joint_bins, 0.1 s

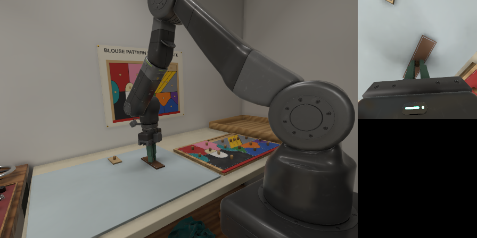R joints -17 56 82 0 42 -17, 591 92 829, 0 0 -100, 55 -83 0, 12. Torso joints 487. Base. Camera -90 387 1128, 83 -53 -18, -55 -84 -4

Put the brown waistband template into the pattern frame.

128 126 128 128 130 128 0 128 128 128 128
